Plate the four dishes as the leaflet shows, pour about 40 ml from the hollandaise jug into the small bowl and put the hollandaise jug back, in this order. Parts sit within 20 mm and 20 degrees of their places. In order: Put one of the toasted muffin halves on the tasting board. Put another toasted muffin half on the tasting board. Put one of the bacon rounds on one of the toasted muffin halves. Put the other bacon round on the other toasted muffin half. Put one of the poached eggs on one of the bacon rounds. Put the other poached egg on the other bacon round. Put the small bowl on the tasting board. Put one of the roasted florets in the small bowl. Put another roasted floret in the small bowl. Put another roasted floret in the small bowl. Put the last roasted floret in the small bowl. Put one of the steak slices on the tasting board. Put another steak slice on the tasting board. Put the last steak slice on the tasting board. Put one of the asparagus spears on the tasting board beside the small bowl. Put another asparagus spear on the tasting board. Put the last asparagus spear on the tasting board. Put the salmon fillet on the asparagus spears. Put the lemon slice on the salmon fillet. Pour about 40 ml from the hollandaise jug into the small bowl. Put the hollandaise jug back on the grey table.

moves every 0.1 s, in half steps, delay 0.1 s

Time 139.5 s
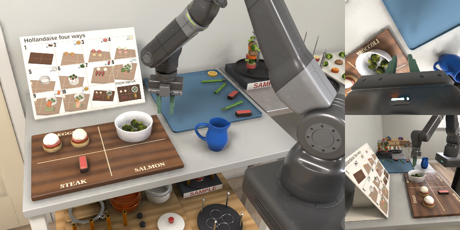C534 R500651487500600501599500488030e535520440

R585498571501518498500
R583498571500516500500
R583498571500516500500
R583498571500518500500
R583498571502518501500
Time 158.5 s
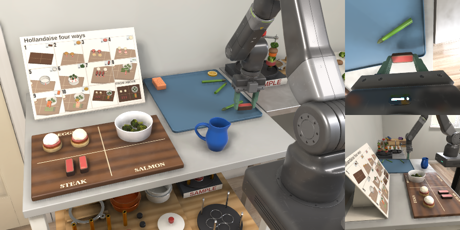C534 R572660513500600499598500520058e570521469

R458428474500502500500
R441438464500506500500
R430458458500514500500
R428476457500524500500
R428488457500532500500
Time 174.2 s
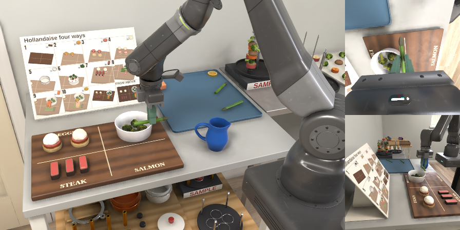C534 R486649465500600501533501406012e531518429

R466530436498498499500
R481544463
R496550488
R503548499
R502542501
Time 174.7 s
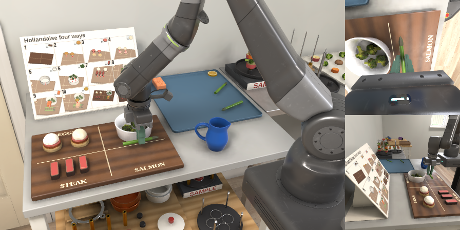C534 R480660454501600500534500406012e522523423

R502530501
R503518499
R503508499
hold
hold
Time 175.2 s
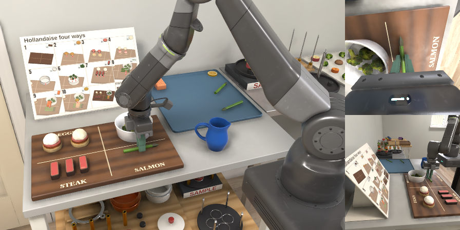C534 R480666454500600500534500406012e518528425

hold
hold
hold
R504498501
hold
hold
hold
R503498499500500500505
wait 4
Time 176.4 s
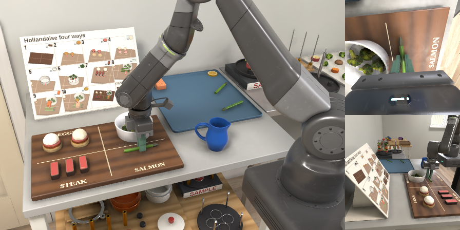C534 R480666454501600500534500406016e518528425

hold
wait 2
R503480499
R503458499
R503442499
R506438502
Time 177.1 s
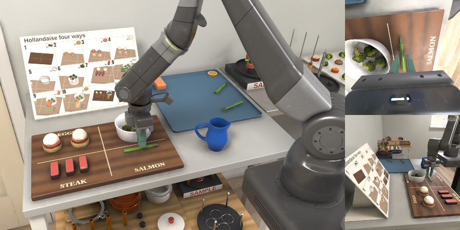C534 R480660454500600500534500406017e520525424

R523448519
R547466541
R567480556500496500500
R575490564500492500500
R580494567500490500500
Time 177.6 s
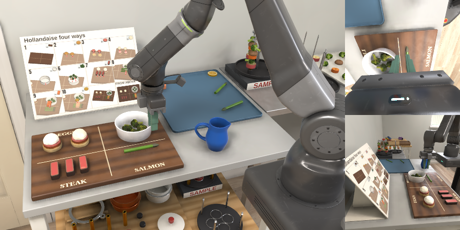C534 R491650464500600500536500407017e531517426

R580498567500488500500
R580498567502490501500
R580498567502492501500
R582498566501492498500
R580498567501492498503
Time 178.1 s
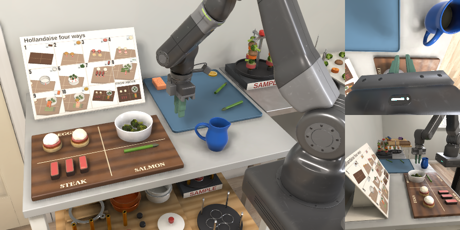C534 R512650482500600500544500410017e541515438

R580498567500492500500
R580500567500492500500
R580500567501492498500
R579498565503492499500
R579498565502492501500
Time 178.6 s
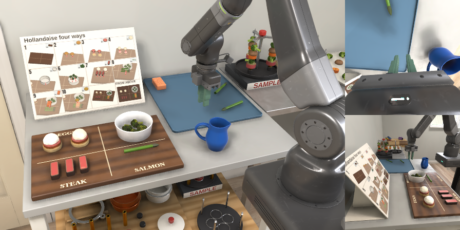C534 R534650501500600499551499414020e551515450

R578498567500490500500
R580504567500488500500
R579508565501486498500
R575518564503490499500
R567530556
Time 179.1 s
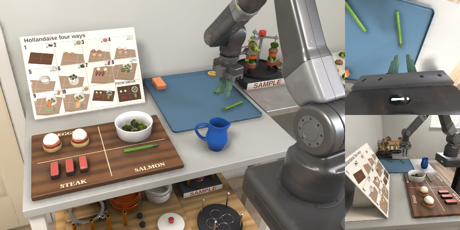C534 R555651520500600500560500420020e562519462

R548538539
R527538520
R510526508
R504510501
R501500498500500500500
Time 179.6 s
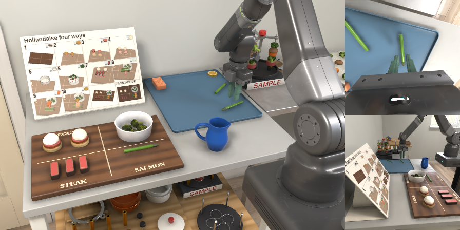C534 R564660528500600500561500420020e567526473

R501498498
hold
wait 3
R497500497
hold
hold
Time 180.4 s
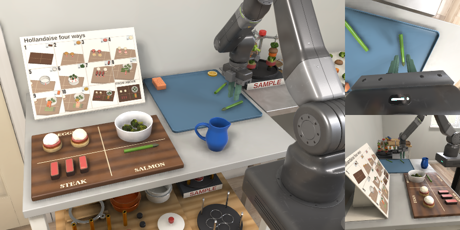C534 R564660528500600500561500420020e566526473

R501498498
hold
R501502498
R502522501
R502542501500500500497
R502544501
R501532498
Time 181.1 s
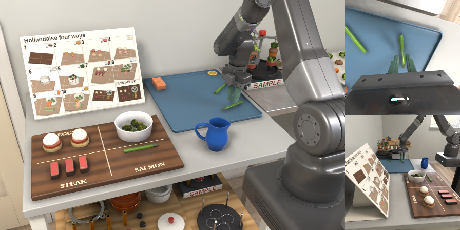C534 R564665528500600500561500420020e566529476

R501516496
hold
R501498498500502500497
hold
hold
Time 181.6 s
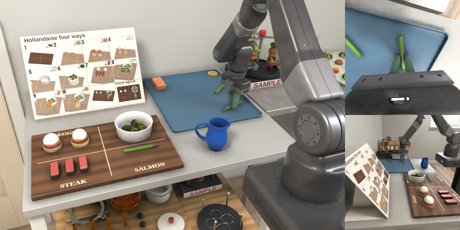C534 R564669528500600500560500420014e565532478

hold
R501500498500500500497
R501500498500500500496
hold
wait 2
R501500498500500500496
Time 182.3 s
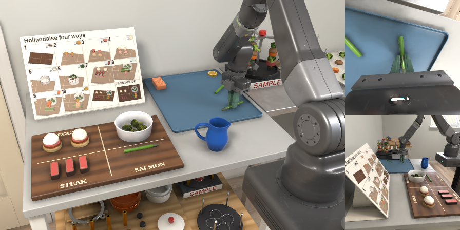C534 R564669528500600500560500420012e565532478

R501500498500500500509
R501500498500500500497
hold
hold
hold
R501500498502500501509
